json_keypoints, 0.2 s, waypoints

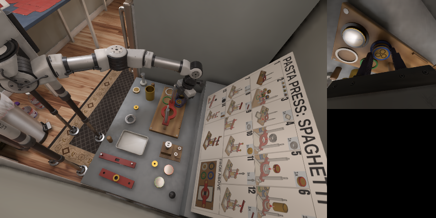R 824 284 47, -16 -16 -97, 74 -67 -1, 45. Camera 834 -251 753, -10 54 -84, 96 27 6
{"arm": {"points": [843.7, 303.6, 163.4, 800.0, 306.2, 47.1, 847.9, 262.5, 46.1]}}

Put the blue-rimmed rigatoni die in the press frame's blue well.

{"arm": {"points": [843.7, 303.6, 158.4, 805.5, 301.2, 42.0, 842.4, 267.5, 41.2]}}
